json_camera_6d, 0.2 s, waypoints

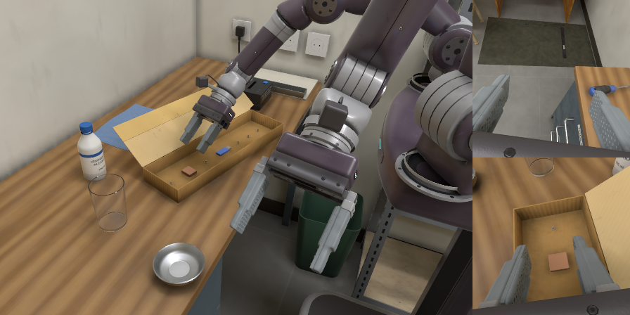R -108 -37 962, -53 84 -12, -76 -40 51, 50. L 48 96 435, -47 86 -21, -84 -35 42, 93. Camera 615, 6 -82 -57
{"right": {"position": [-0.108, -0.037, 0.962], "rotation": [-0.375, -0.361, -0.854, -0.763, -0.403, 0.505], "gripper": 0.050}, "left": {"position": [0.048, 0.096, 0.435], "rotation": [-0.285, -0.374, -0.882, -0.837, -0.351, 0.420], "gripper": 0.093}}

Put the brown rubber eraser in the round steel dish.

{"right": {"position": [-0.108, -0.037, 0.962], "rotation": [-0.375, -0.361, -0.854, -0.763, -0.402, 0.505], "gripper": 0.050}, "left": {"position": [0.048, 0.096, 0.435], "rotation": [-0.285, -0.374, -0.882, -0.837, -0.351, 0.420], "gripper": 0.093}}
